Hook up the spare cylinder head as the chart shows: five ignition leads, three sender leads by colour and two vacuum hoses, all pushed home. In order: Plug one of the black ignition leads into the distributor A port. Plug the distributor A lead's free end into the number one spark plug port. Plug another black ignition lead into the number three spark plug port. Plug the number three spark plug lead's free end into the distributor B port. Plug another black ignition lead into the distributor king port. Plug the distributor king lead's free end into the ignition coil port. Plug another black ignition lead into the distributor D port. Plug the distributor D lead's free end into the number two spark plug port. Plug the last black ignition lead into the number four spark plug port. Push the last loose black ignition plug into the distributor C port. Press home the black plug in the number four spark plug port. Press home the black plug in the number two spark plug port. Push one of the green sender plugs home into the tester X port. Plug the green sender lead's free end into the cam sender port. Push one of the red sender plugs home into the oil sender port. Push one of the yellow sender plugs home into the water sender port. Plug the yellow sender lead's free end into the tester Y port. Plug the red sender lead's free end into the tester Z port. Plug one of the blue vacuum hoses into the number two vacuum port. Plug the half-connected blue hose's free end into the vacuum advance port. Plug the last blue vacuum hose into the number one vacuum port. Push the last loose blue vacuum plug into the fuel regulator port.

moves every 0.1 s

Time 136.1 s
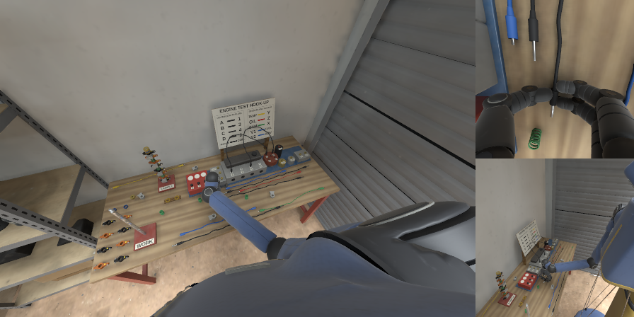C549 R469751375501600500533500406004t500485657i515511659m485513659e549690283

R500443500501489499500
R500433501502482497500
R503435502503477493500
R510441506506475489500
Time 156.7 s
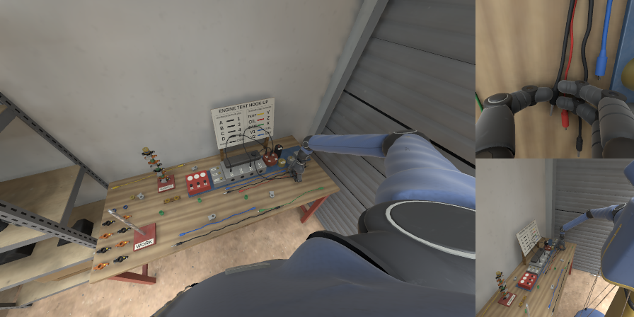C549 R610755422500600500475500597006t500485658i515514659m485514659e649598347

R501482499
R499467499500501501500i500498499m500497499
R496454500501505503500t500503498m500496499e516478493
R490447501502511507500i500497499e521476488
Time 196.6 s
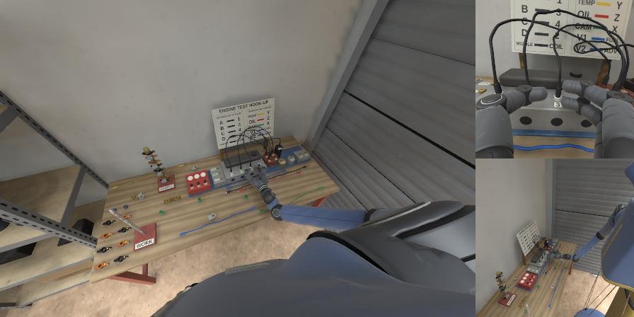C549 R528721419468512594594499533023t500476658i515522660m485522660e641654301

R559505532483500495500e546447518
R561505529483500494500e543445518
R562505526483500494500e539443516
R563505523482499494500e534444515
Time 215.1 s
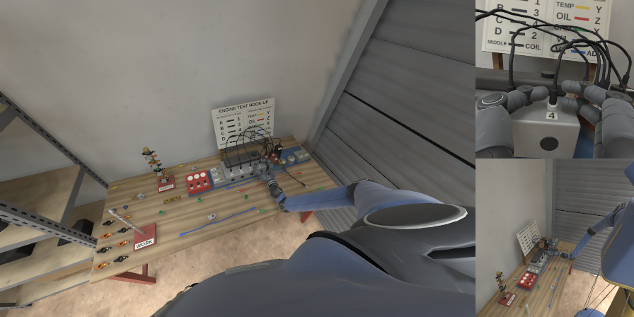C549 R544727438467496594594496533022t500477660i515521660m485521660e632645327

Rt500500499
hold
R499498498m500499500
R499499498
hold
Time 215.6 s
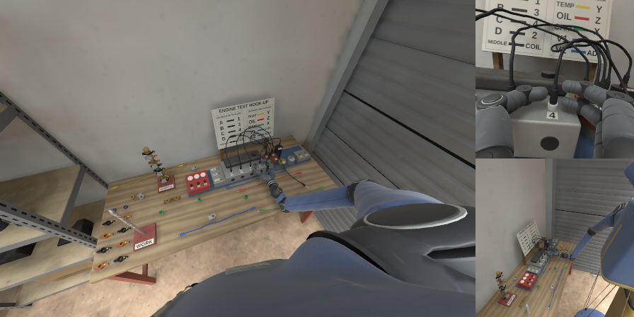C549 R544727438467496594594496533022t500477659i515522660m485521660e632645327

R500499497
R502498493
R504494486
R508488476
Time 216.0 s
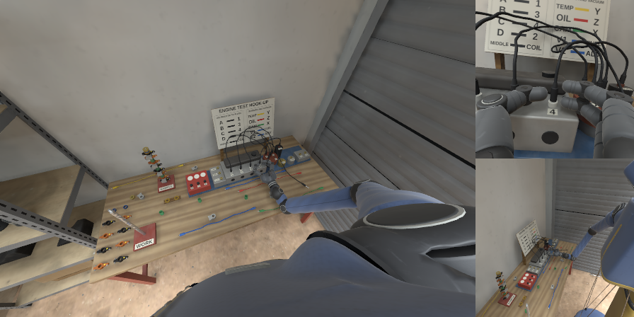C549 R545726434467496594594496533022t500477659i515522660m485521660e634644325

R511483470497499500500e526482493
R511480470492497500500e536467497
R514482477486495498500e544452500
R520492484481493495500e548441501
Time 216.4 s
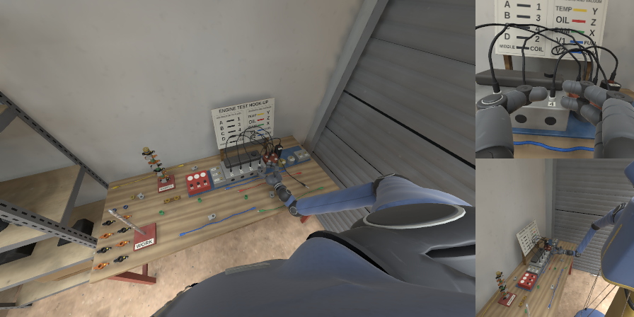C549 R551720423463511592593499537022t500477659i515522660m485521660e648631324

R529500490479492492500e547433501
R540504491478491489500
R549507488477490488500
R555507485476490488500
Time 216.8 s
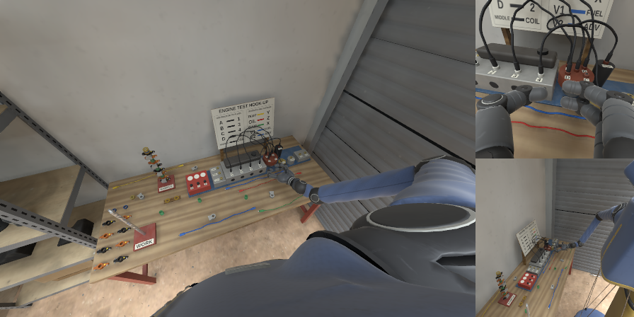C549 R565723419458539582589499546022t500477659i515522660m485521660e666605322

R559507484476491487500
R563506484476491485500
R564507485476490484500
R563507485476490484500
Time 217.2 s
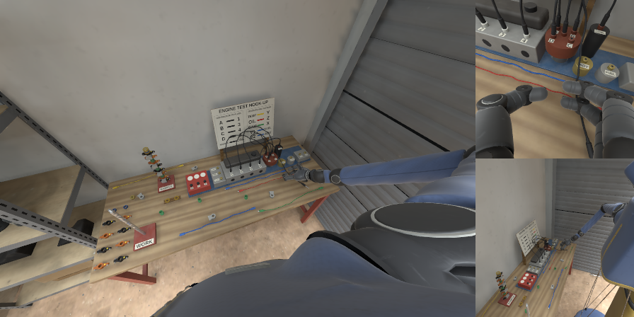C549 R590727412460570559582499557022t500477659i515522660m485521660e677581316

R562508485476491483500
R561509485476492481500
R559510486476491480500e494496513
R549512489476491479500e485506526
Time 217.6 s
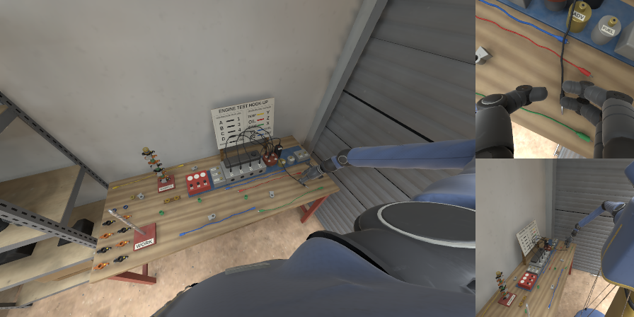C549 R618733405477594525572500569022t500477659i515522660m485521660e679573316

R535513493477492478500
R519511497481494480500
R506508499486496485500
R500504500492498491500
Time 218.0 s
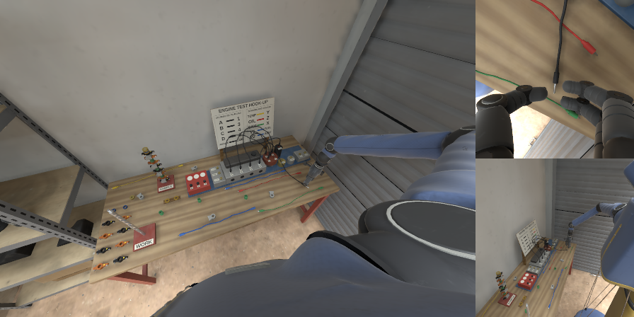C549 R626738402497600502566500575022t500477659i515522660m485521660e671579328

hold
hold
hold
hold
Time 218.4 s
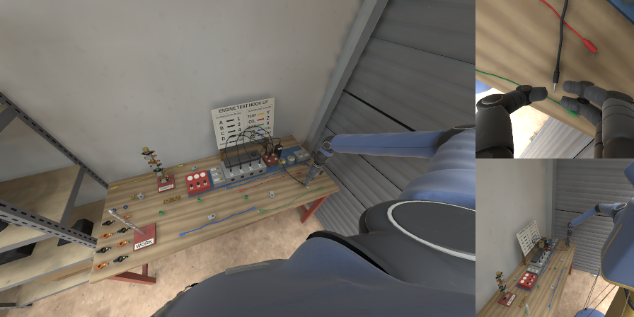C549 R626738403499600500566500575022t500477659i515522660m485521660e668581330

hold
hold
R500499499
hold
R500499499
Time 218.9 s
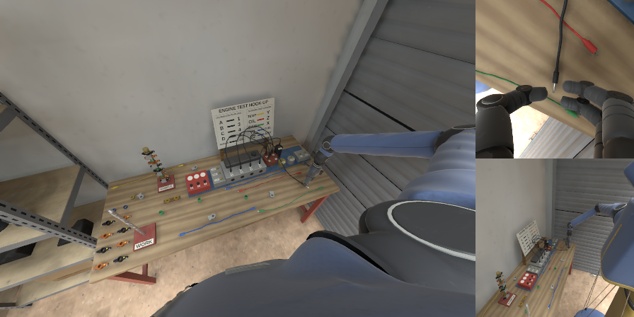C549 R626739403500600500566500575022t500477659i515522660m485521660e668581331

hold
hold
R497508501500502499500
R495519504500503499500
R493527506500503500500
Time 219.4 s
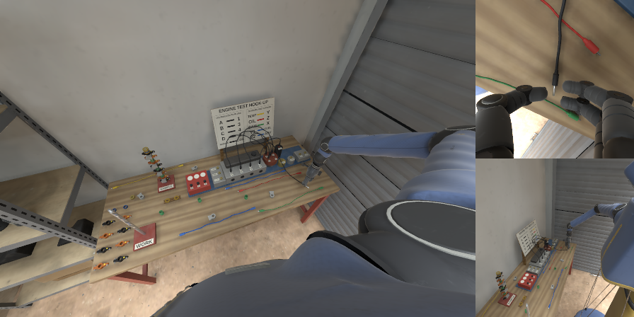C549 R625743404500600500568500573022t500477659i515522660m485521660e666584333

R494528507501503500500
R495525503
R498518500
R499511499
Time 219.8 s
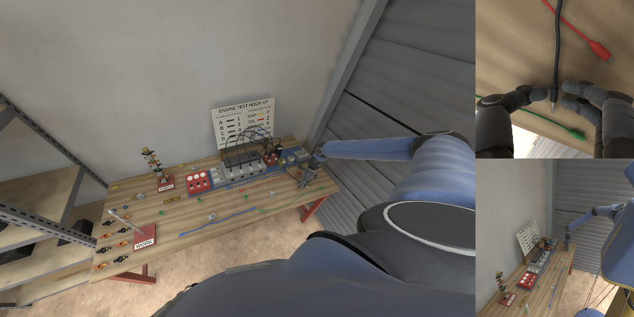C549 R623754406500600500570500571022t500477659i515522660m485521660e661591336

R500505499
R499501499
R499500499500500500500m500501500
hold
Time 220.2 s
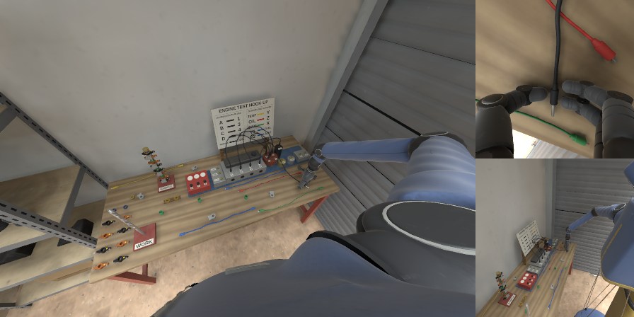C549 R624756406500600500570500571022t500477658i515522660m485521660e661592337

hold
R499499499500501500500t500505500i500495500m500496500
R498499500
R498499500500500500500m500495500
